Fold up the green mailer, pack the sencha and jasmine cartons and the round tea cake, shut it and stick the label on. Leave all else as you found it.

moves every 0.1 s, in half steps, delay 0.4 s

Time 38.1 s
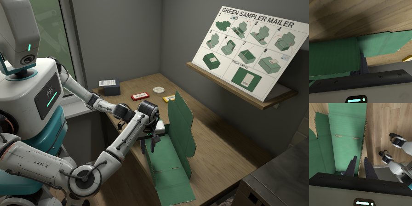C534 R498672408499598520402504479030e456628338 L513690456572567517477500597002e417668498

R522496445521562530500 L540500491500534500500
R522494445521564530500 L536500492500530500500
R524494445523564529500 L528502493500524500500
R526494444523562529500 L515502497500514500500
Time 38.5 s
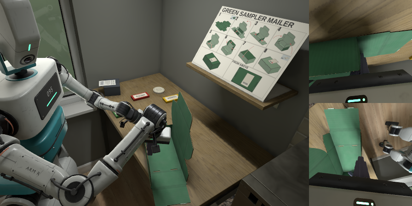C534 R501664396494594532401491509000e454626328 L518690455574567508489500599002e418666501

R528496444523562529500
R537504450521564528500
R550514456521562530500
R571534468521560528500e496510499
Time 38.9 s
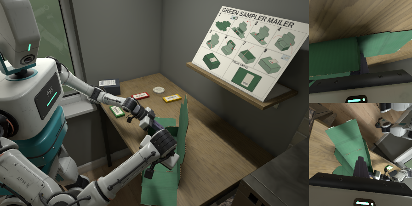C534 R506662384494586551421465550000e448630319 L525690453574567493510500600002e420662507

R585552479520556526500 Le504496503
R586556487519552522500
R579552492515546519500 L502502500
R562542493510534514500
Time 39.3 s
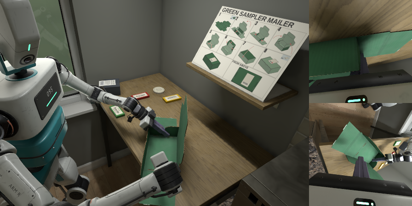C534 R516664373504575566461440570000e443634312 L525690453574567492511500599002e420661507

R543528496506524509500
R523514498
R508504499500504500500
hold
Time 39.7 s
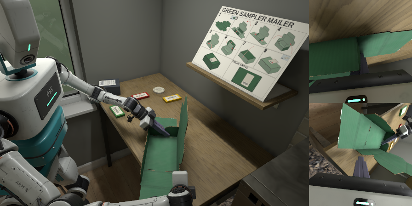C534 R533675370517567572499427568000e446635319 L525690453574567492511500599002e420661508

hold
R497514530
R490528557500502500500
R473534560498504498500
